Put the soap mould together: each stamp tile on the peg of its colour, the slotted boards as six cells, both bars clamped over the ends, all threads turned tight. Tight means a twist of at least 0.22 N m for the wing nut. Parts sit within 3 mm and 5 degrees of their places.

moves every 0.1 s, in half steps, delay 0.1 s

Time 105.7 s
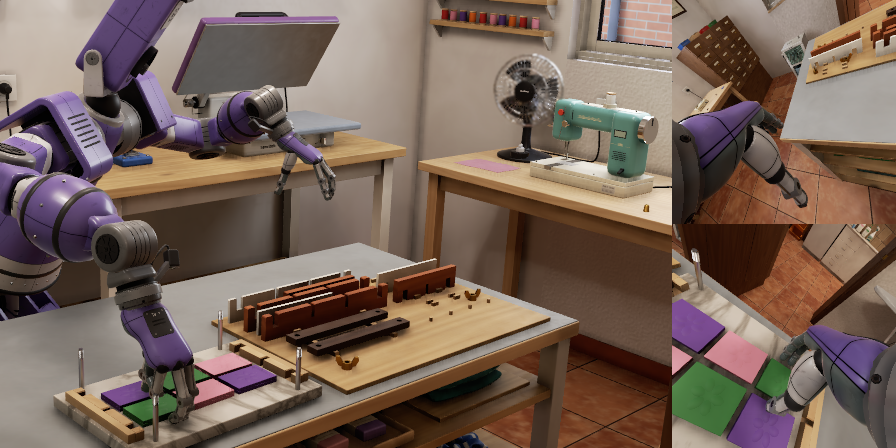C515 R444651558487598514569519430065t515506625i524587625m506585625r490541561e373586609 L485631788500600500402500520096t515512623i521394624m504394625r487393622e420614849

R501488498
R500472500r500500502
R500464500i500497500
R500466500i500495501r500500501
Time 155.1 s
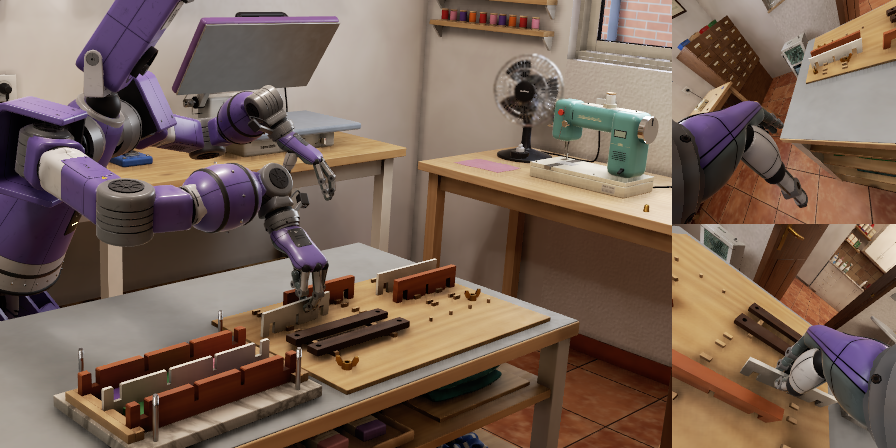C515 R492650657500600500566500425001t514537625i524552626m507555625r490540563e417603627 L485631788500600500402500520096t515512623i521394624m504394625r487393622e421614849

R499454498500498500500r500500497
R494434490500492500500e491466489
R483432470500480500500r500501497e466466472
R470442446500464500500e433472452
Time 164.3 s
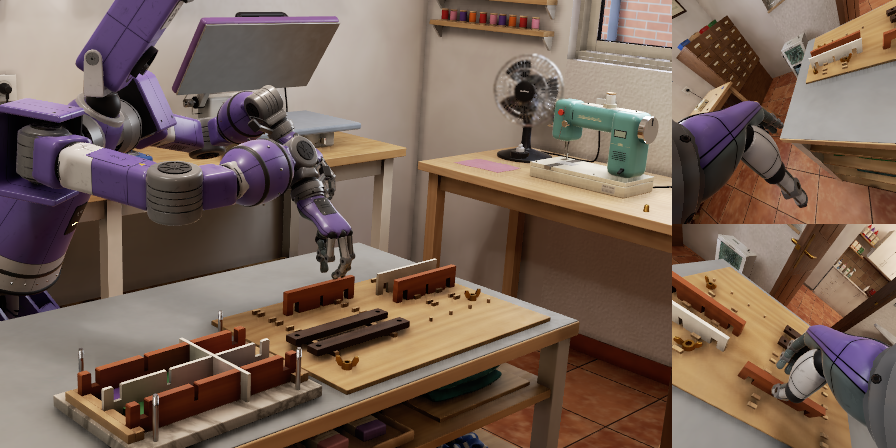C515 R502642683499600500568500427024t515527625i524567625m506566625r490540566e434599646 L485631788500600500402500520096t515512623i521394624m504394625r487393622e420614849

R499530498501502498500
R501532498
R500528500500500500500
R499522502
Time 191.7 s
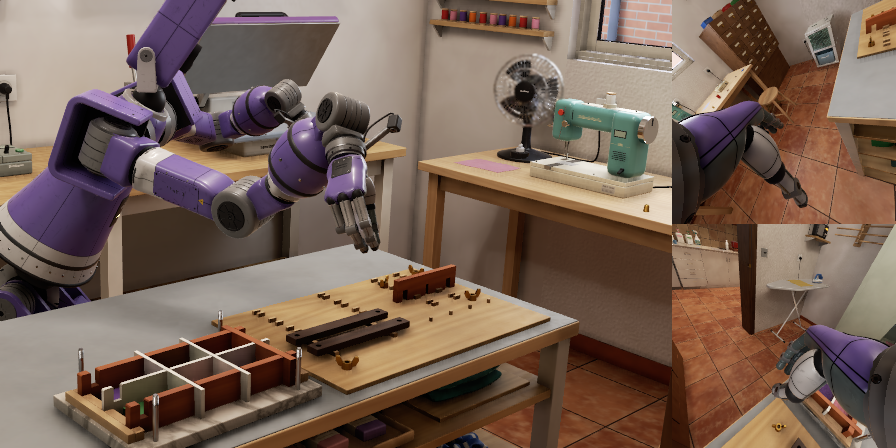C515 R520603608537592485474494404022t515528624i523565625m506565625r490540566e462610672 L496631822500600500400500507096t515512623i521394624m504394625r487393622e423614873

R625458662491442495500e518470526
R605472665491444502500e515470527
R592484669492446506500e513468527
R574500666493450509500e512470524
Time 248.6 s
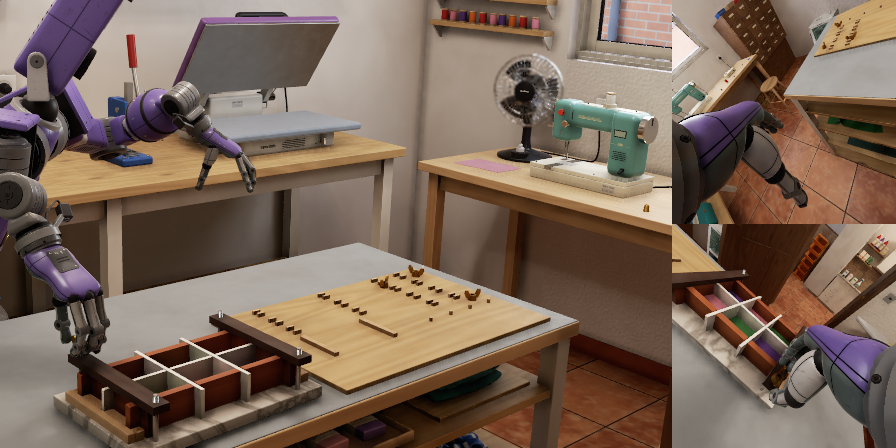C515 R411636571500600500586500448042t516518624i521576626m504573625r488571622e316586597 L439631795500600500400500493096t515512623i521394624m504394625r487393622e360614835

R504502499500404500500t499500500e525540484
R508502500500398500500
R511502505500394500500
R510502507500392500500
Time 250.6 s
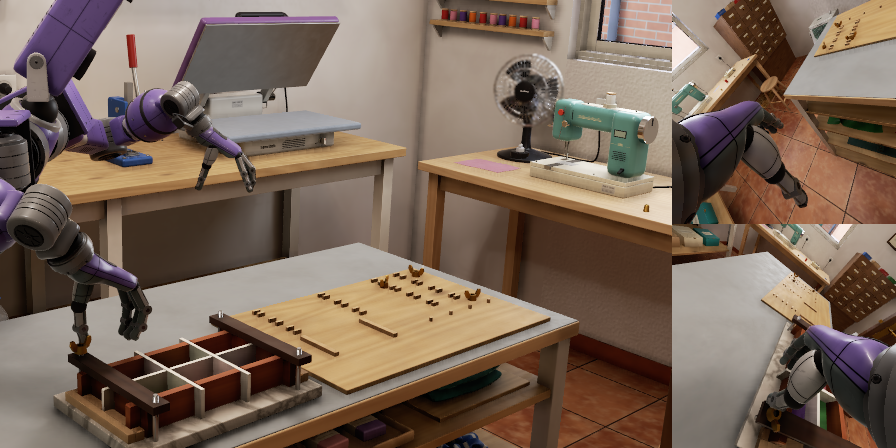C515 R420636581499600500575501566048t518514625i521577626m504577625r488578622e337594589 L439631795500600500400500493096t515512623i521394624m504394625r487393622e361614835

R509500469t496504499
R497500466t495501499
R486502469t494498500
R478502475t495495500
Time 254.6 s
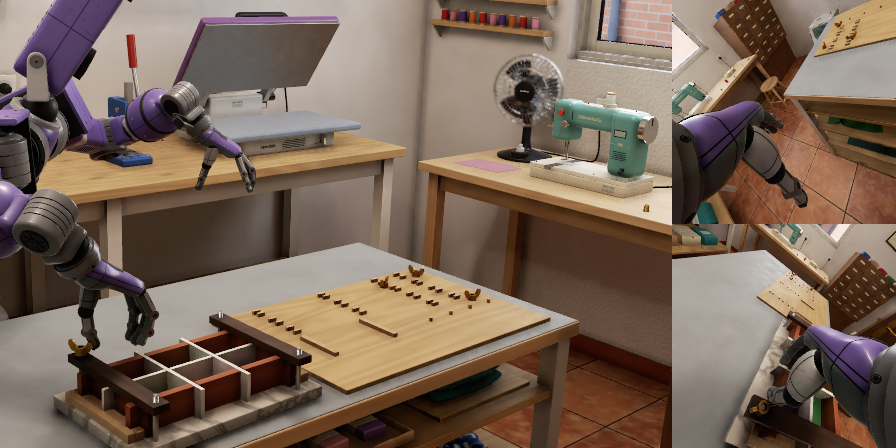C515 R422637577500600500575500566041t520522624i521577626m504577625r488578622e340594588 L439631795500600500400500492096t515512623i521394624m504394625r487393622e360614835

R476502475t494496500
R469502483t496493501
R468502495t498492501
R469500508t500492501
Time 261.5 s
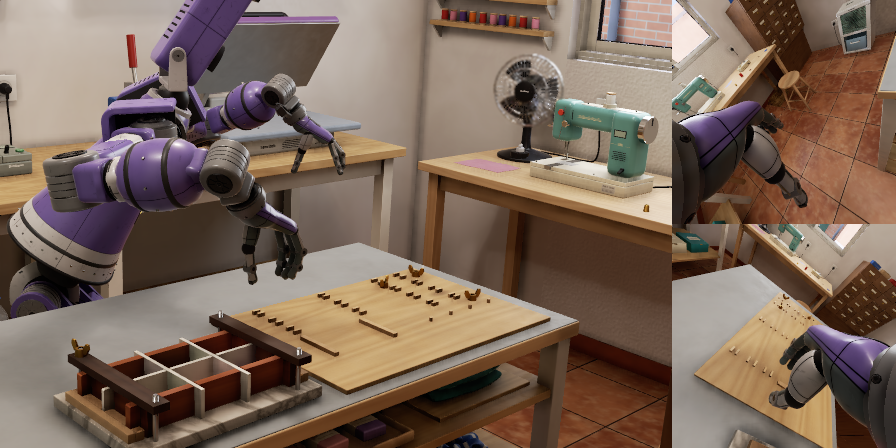C515 R475629635500600500573500569046t515516625i521577626m504577625r488578622e393594642 L492631851500600500401500489096t515512623i521394624m504394625r487393622e412614889

R534506520500504500500
R560510538500506500500t500499500
R580514549500508500500
R597518561500510500500
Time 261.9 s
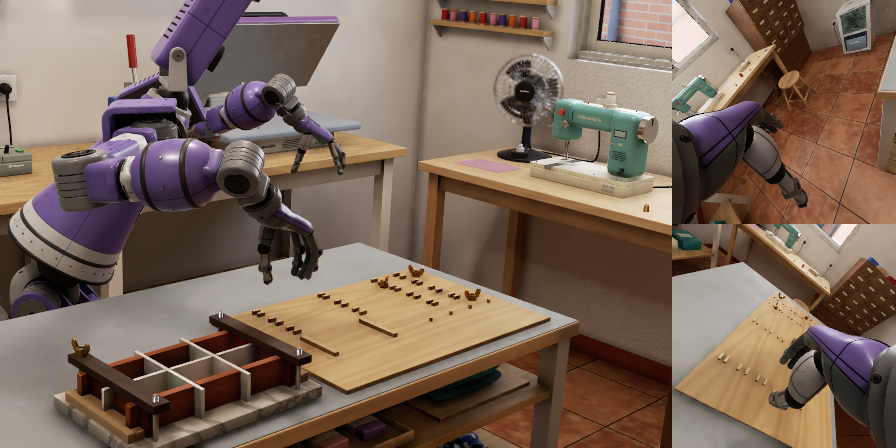C515 R483630640500600500575500566048t515515625i521578626m504579625r488579622e397594641 L492631851500600500401500489096t515512623i521394624m504394625r487393622e412614889

R607520563500512500500
R610518566501512498500
R610518566501512498500
R603518562501512498500
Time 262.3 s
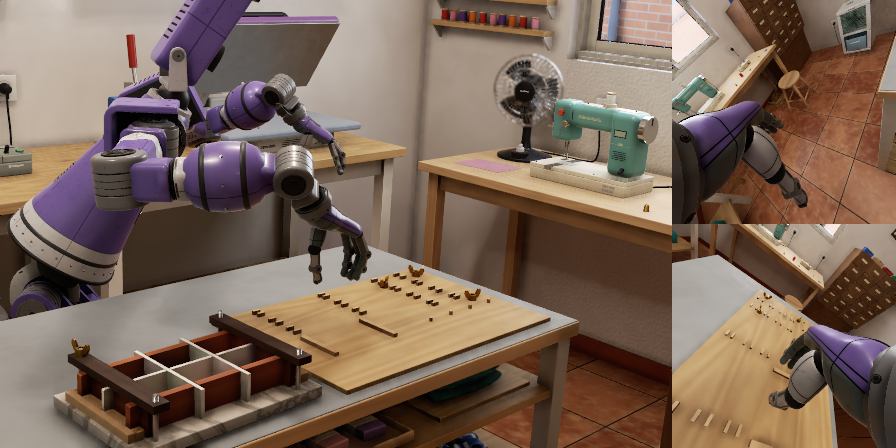C515 R505634654499600500580501560048t515515625i521578626m504579625r488579622e413592640 L492631851500600500401500489096t515512623i521394624m504394625r487393622e412614889

R600516559499510498500
R587514554499510498500
R572512545501508498500
R576512546500510500500
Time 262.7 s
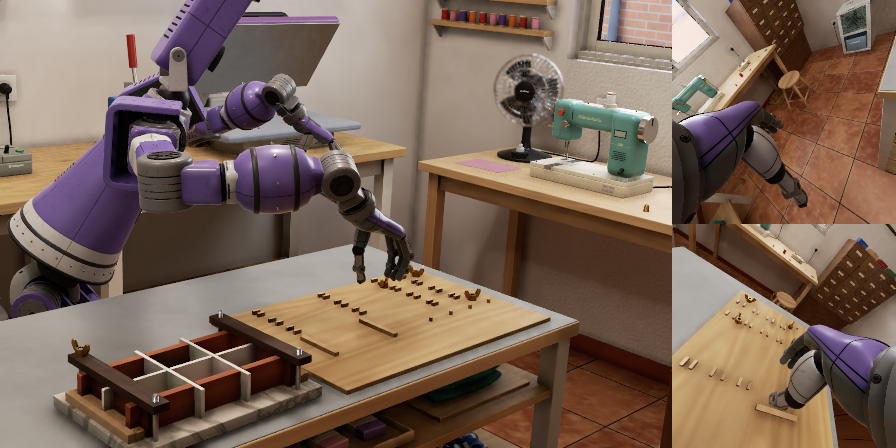C515 R524637666499600500584500554048t515515625i521578626m504579625r488579622e431593642 L492631851500600500401500489096t515512623i521394624m504394625r487393622e412614889

R592514555498510499500e589496531
R605518563499510498500e596498544
R611516564499512498500e599502555
R610520566501512498500e602506566
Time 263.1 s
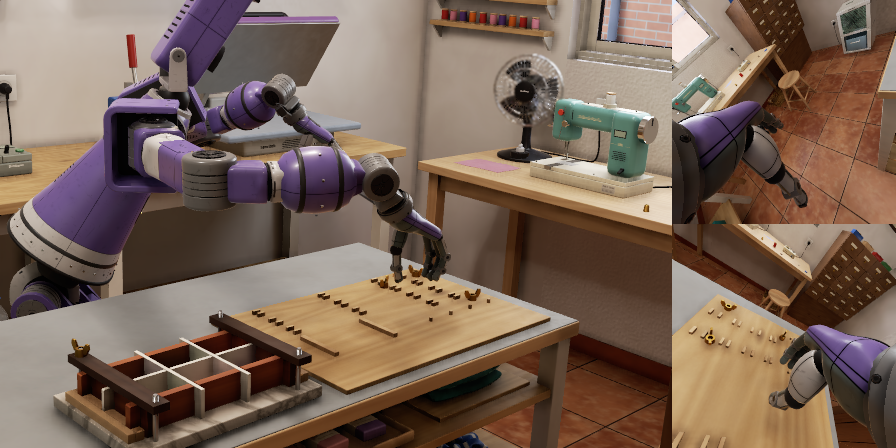C515 R543640677499600500588501548048t515515625i521578626m504579625r488579622e448593649 L492631851500600500401500489096t515512623i521394624m504394625r487393622e412614889

R610518566501512498500e601504578
R602518560498512499500
R587514552499510498500
R564512539499508498500
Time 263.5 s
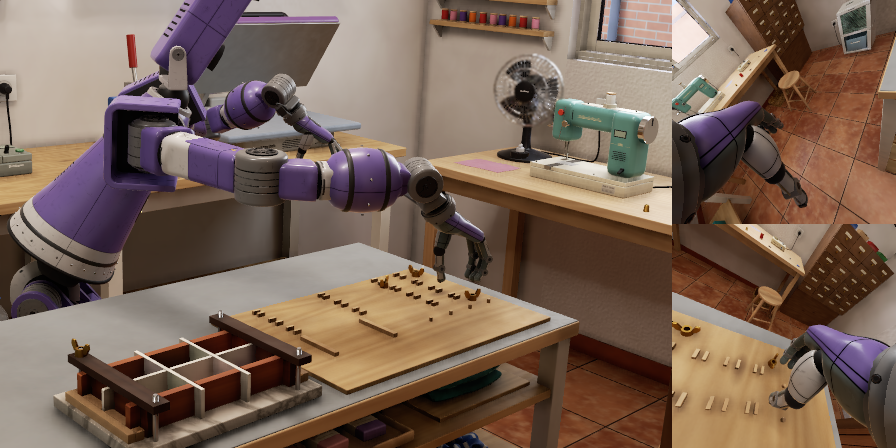C515 R564644691499600500591501541048t515515625i521578626m504579625r488579622e469594665 L492631851500600500401500489096t515512623i521394624m504394625r487393622e412614889

R543506525
R522502510
hold
hold
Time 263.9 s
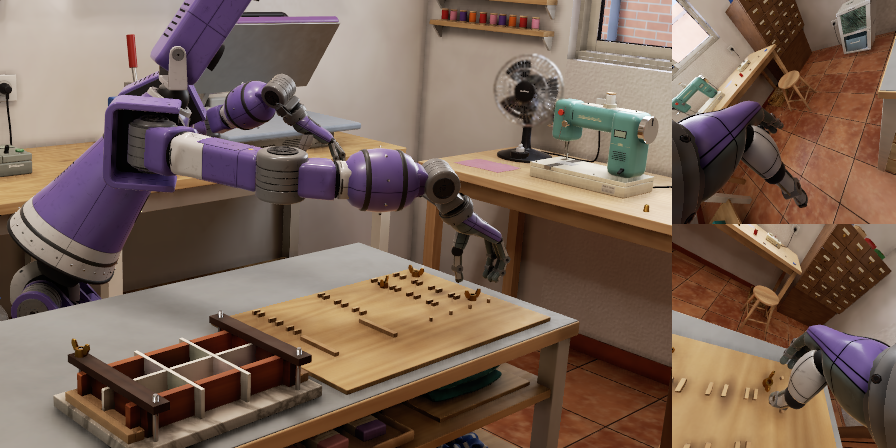C515 R572645696499600500592500539048t515515625i521578626m504579625r488579622e478596676 L492631851500600500401500489096t515512623i521394624m504394625r487393622e412614889

hold
hold
R501512502500502500500
R503522503
R503532503500502500500
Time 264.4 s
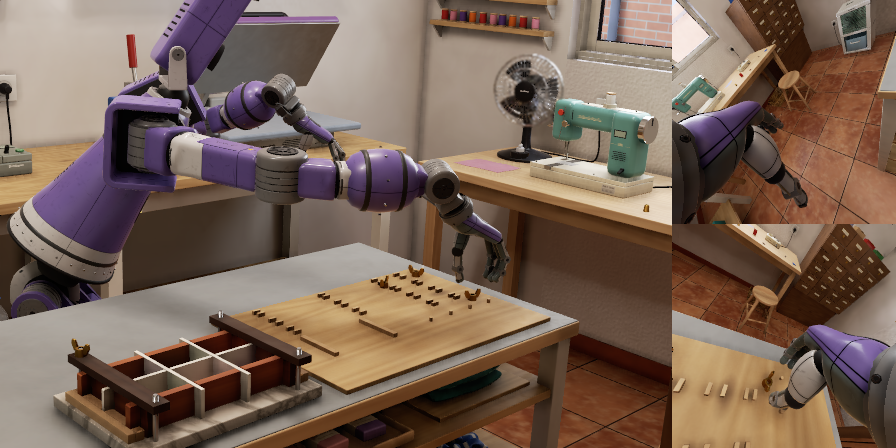C515 R572646695500600500592500538048t515515625i521578626m504579625r488579622e478596676 L492631851500600500401500489096t515512623i521394624m504394625r487393622e412614889

R502532501
R499530502
R499522502
hold
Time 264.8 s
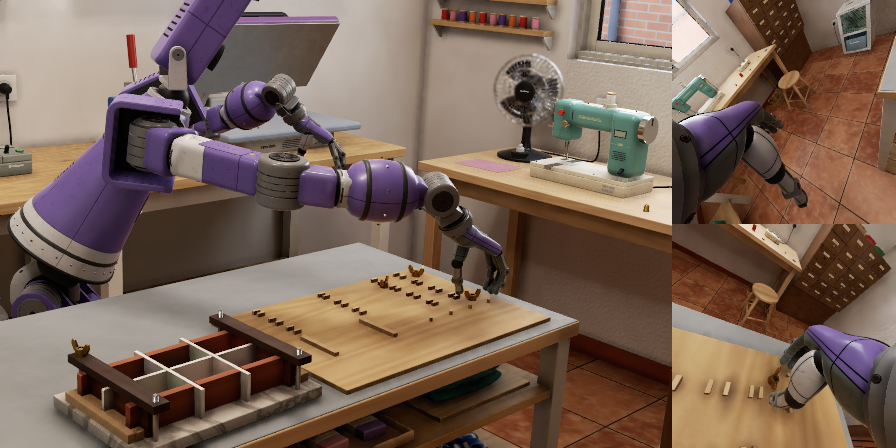C515 R573652696500600500593500537048t515515625i521578626m504579625r488579622e478599677 L492631851500600500401500489096t515512623i521394624m504394625r487393622e412614889

hold
R500500500
hold
Rt500503500i500496500m500497500r500497500
Rt500509500i500491500m500491500r500492500
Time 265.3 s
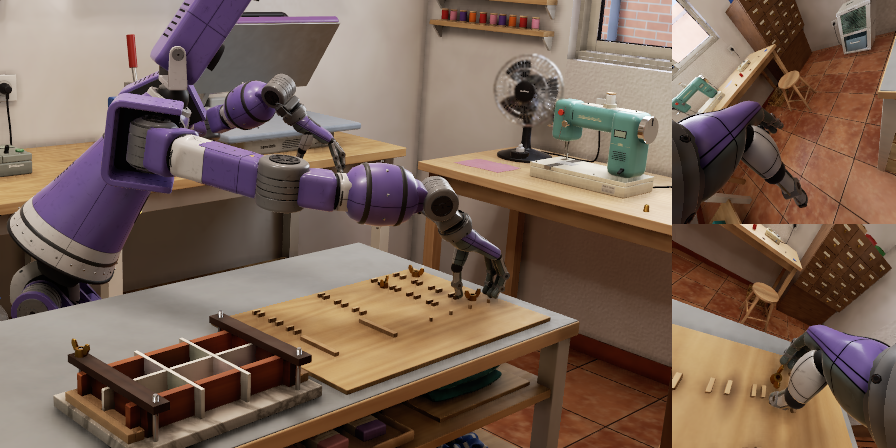C515 R573654696500600500593500537048t515515625i521578626m504579625r488579622e478600677 L492631851500600500401500489096t515512623i521394624m504394625r487393622e412614889

Rt500506500i500494500m500494500r500493500
Rt500506499i500497499m500498499r500493500
Rt501510498i500495498m500499499r500495500
Rt501512497i500493498m500498499
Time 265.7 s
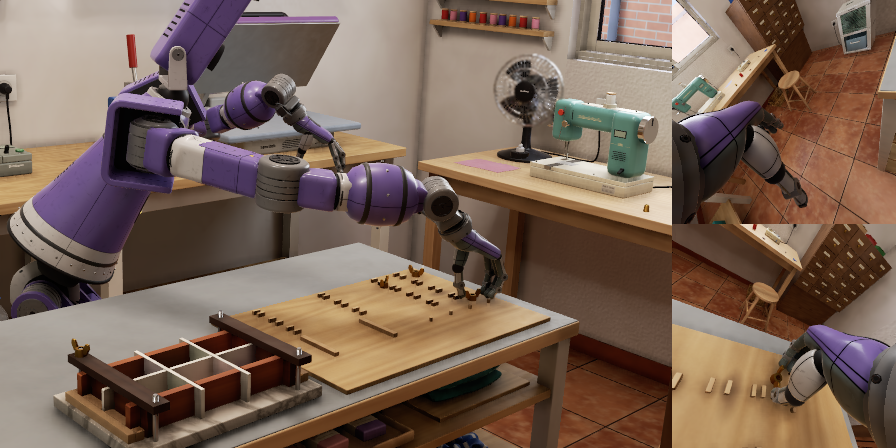C515 R573654696500600500593500537035t515522624i521572625m504572625r488570622e478600677 L492631851500600500401500489096t515512623i521394624m504394625r487393622e412614889

Rt501510498
Ri499492499m500498500
Rt501508499i499491499r500499500
hold
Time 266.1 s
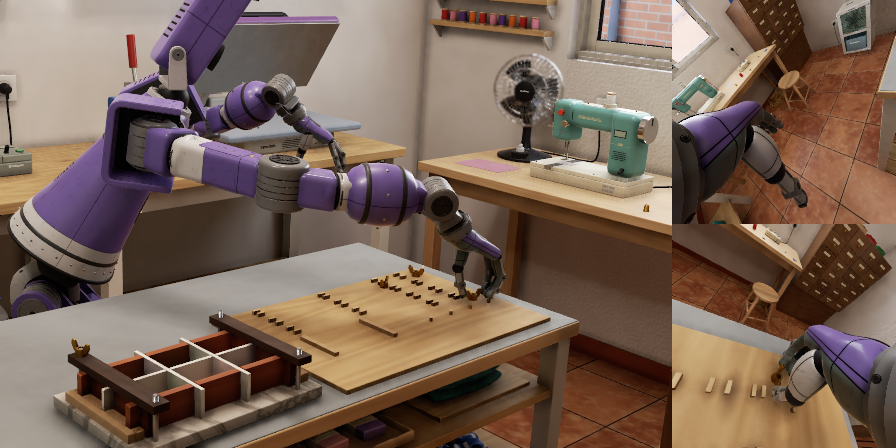C515 R573654696500600500593500537032t515524624i521572625m504570624r488568622e478600677 L492631851500600500401500489096t515512623i521394624m504394625r487393622e412614889

Rt501509498i500490498m500499500r499498500
R500496500
R500482500
R497462497500502500500
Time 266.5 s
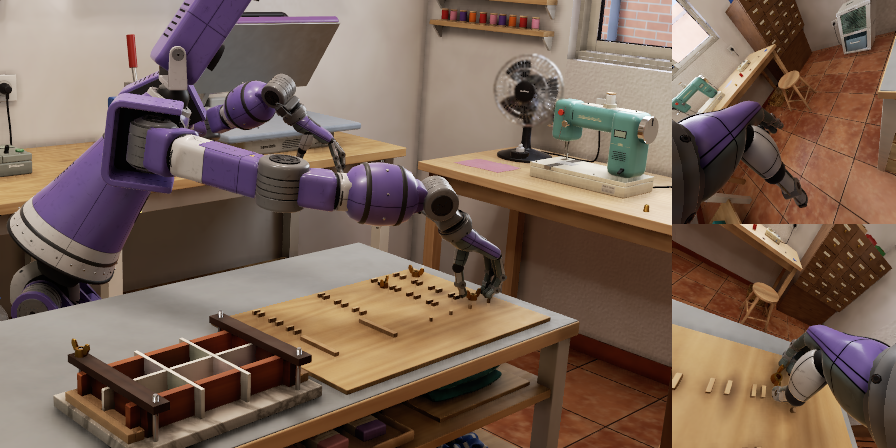C515 R573653696500600500593500537031t514524624i521572625m504569624r487566622e478600677 L492631851500600500401500489096t515512623i521394624m504394625r487393622e412614889

R483446487500506500500e480466467
R460440472500510500500
R429454451500520500500
R404470434500526500500
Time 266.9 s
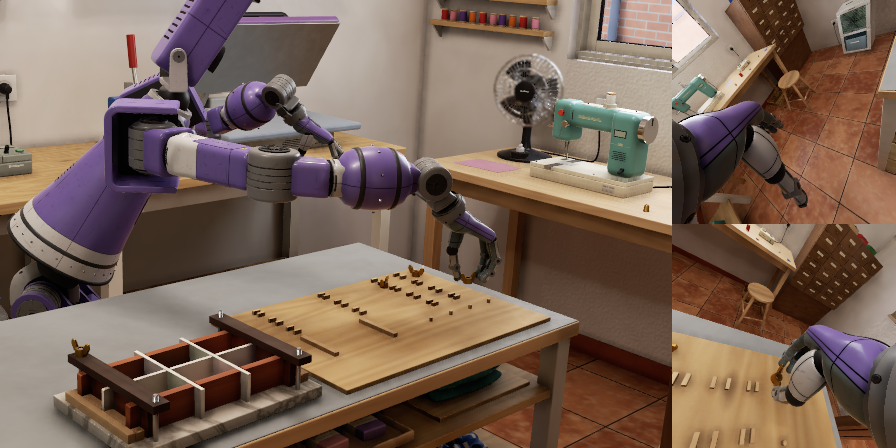C515 R567643692500600500595500532031t514524624i521572625m504569624r487566622e474594671 L492631851500600500401500489096t515512623i521394624m504394625r487393622e412615889

R393486424502530501500
R387488422502530501500t502510498m500499500
R387488422501530502500
R389486423499530502500
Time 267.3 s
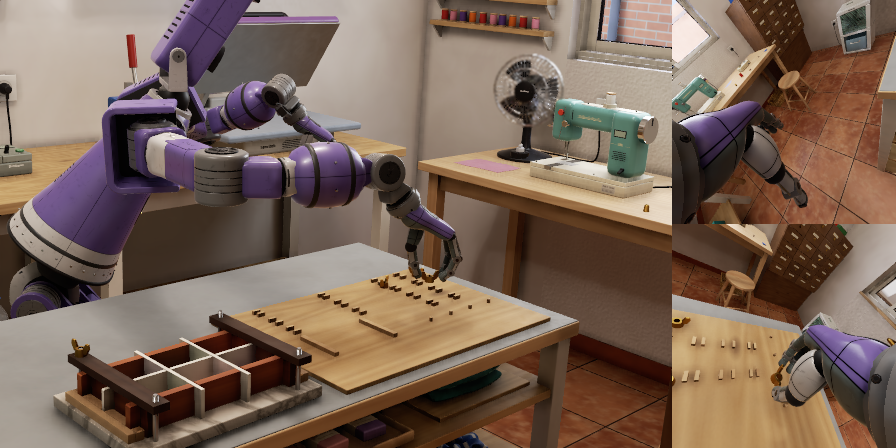C515 R545639677501600500599499512031t515524624i521572625m504568624r487566622e453592652 L492631851500600500401500489096t515512623i521394624m504394625r487393622e412614889

R391486423499532502500
R389486423501532502500
R390488425501530502500
R389488423499530502500
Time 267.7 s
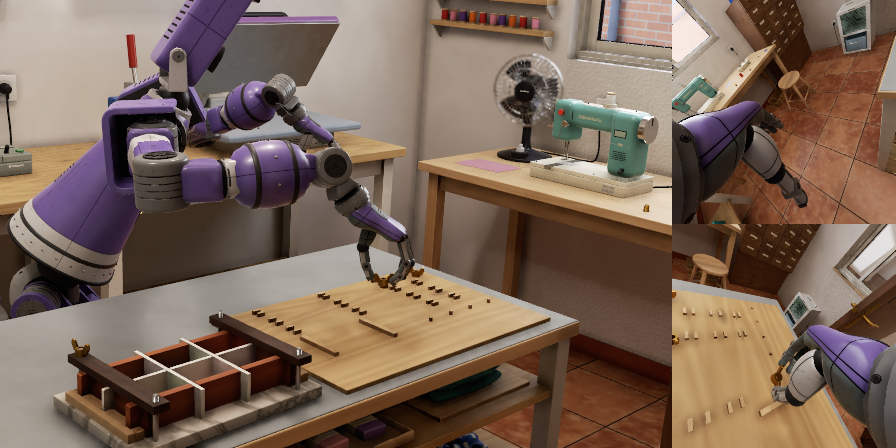C515 R523636661501600500599499489031t515524624i521572625m504568624r487566622e429593642 L492631851500600500401500489096t515512623i521394624m504394625r487393622e412614889

R389486423499530502500e387514495 Le500498500
R387486422499532502500e389520502
R391488423501530502500e395520510
R391488422501530502500e400516517
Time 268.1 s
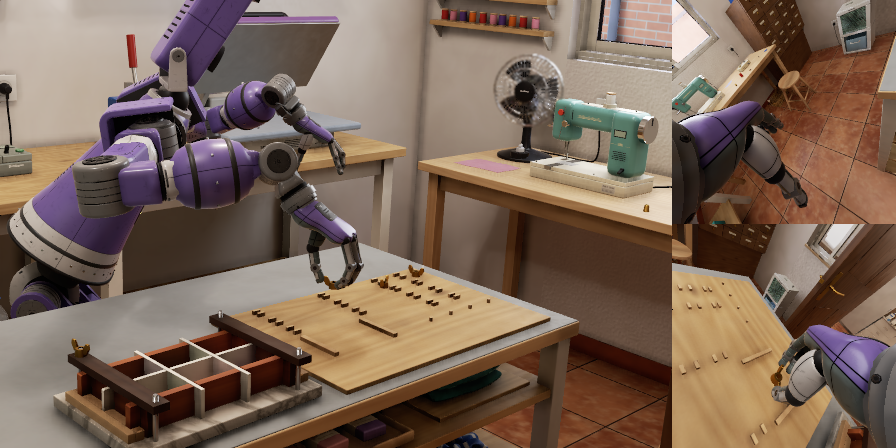C515 R500633645501600500595499468031t515524624i521572625m504568624r487566622e405596640 L492631851500600500401500489096t515512623i521394624m504394625r487393622e412614889

R389486421499530502500e402514522
R390486425499530502500e409512528
R390488425499530502500e416512532
R391488423499532502500e419512535
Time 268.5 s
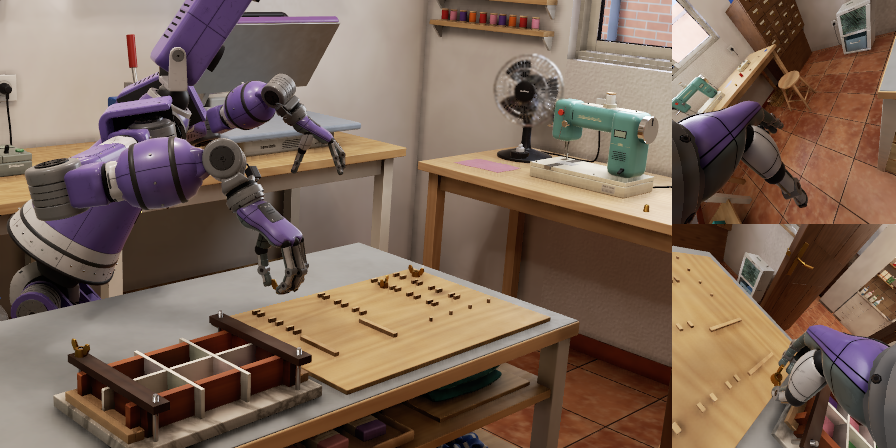C515 R477631629500600500586500448031t515524624i521572625m504568624r487566622e385599645 L492631851500600500401500489096t515512623i521394624m504394625r487393622e412614889

R401490431500528500500e437508532
R417494441500524500500e450504530
R446508462499514502500t503510498e467504520
R476520483499506502500e487508511
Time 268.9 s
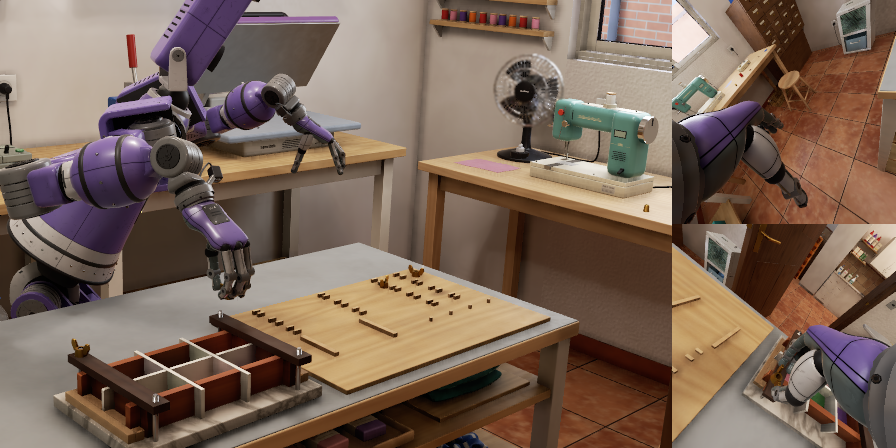C515 R458629616501600500574499433031t515524624i521572625m504568624r487566622e371601652 L492631851500600500401500489096t515512623i521394624m504394625r487393622e412614889

R495518496e497506503
Re498500501
hold
R500500500
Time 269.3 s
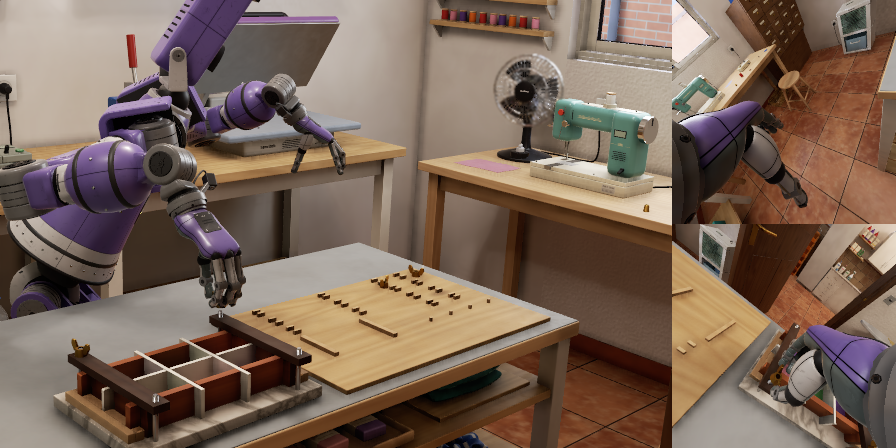C515 R457632615500600500574500432031t516524624i521572625m504568624r487566622e369602653 L492631851500600500401500489096t515512623i521394624m504394625r487393622e412614889

hold
R500506500
R500510500
R499512502
R500510500
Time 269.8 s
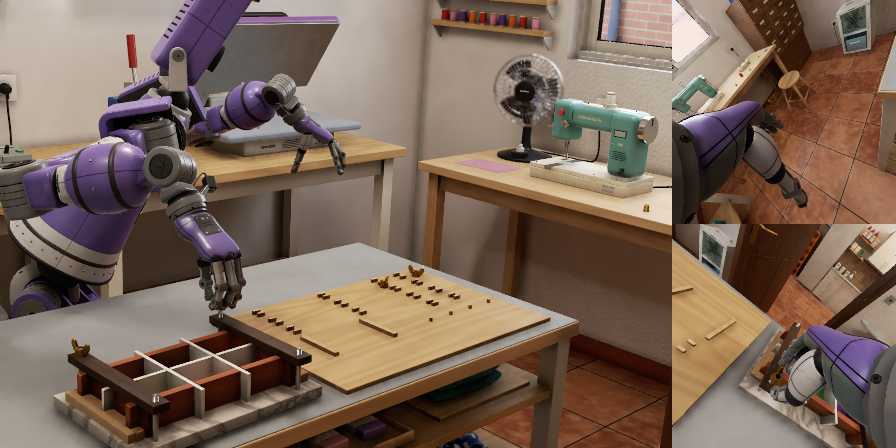C515 R457633615500600500574500432031t516524624i521572625m504568624r487566622e369602653 L492631851500600500401500489096t515512623i521394624m504394625r487393622e412614889

R500510500
R500510500
hold
hold
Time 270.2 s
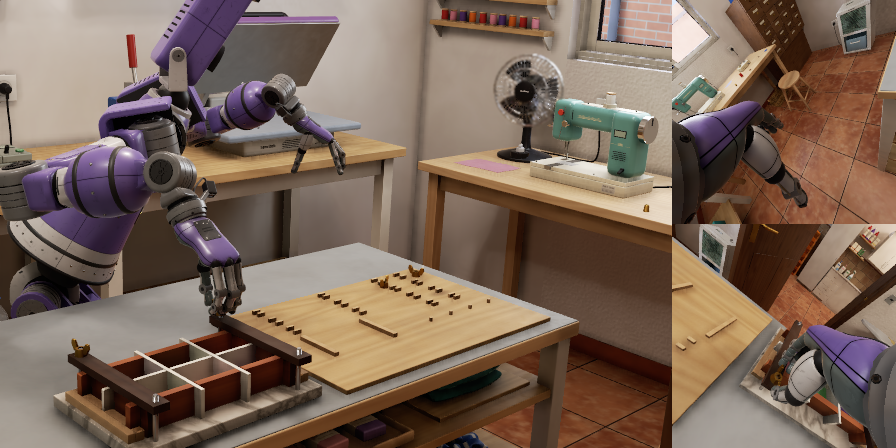C515 R457635615500600500574500432031t516524624i521572625m504568624r487566622e368602654 L492631851500600500401500489096t515512623i521394624m504394625r487393622e412614889

Rt501509498i499491498
Rt500504499i500496499
Rt500499500i501500500
Ri500501500m500501500r500501500
Rt501498500i500502500m500502500r500502500
Rt501498500i500502500m500503500r500503500
Rt500496500i500504500m500505500r500505500
Rt500495500m500507500r500510500
Rt499496500i500502500m500506501r500509500
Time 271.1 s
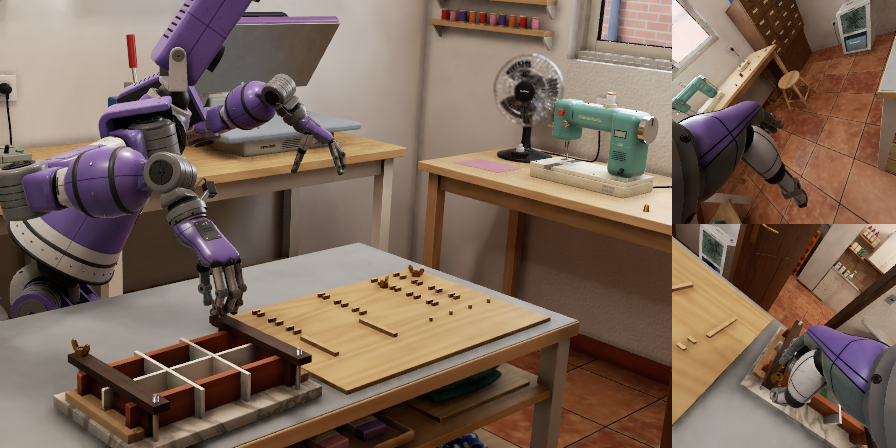C515 R457635615500600500574500432039t516520624i521576626m504572624r487570622e368602654 L492631851500600500401500489096t515512623i521394624m504394625r487393622e412614889

hold
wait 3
Rt500499500
hold
R500502500500480500500
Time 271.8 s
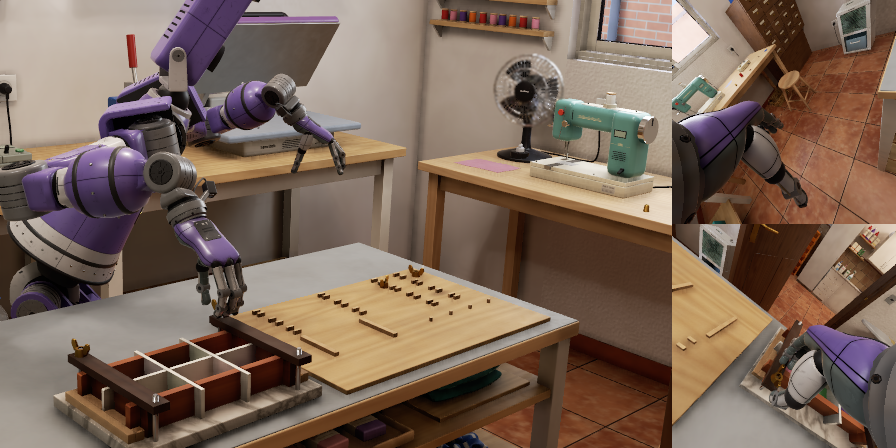C515 R457635615500600500574500432046t515517624i521578626m504577625r487578622e368602654 L492631851500600500401500489096t515512623i521394624m504394625r487393622e412614889

R501502498500452500500e499510502
R501502498500424500500e509516496
R502502499500406500500
R505502497500392500500e547516474
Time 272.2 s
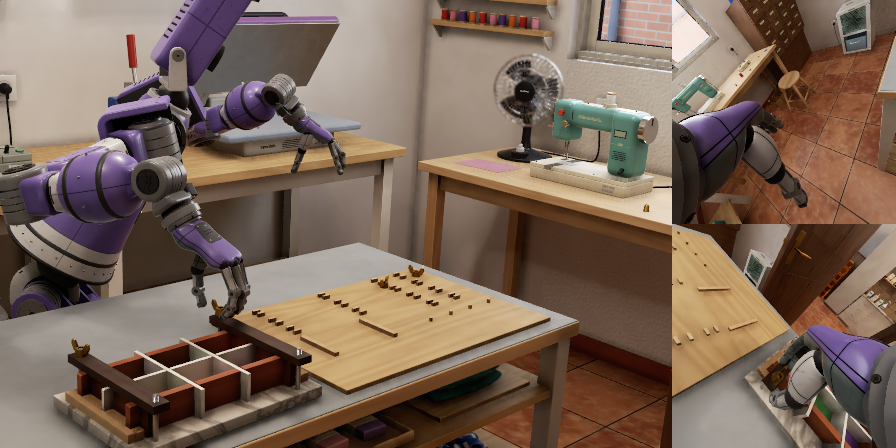C515 R457636615500600500594500465046t515516624i522578626m504577625r487578622e368604654 L492631851500600500401500489096t515512623i521394624m504394625r487393622e412614889

R509502498500384500500
R512502503500386500500
R512502510500388500500e588486460
R508500508500416500500e573488471
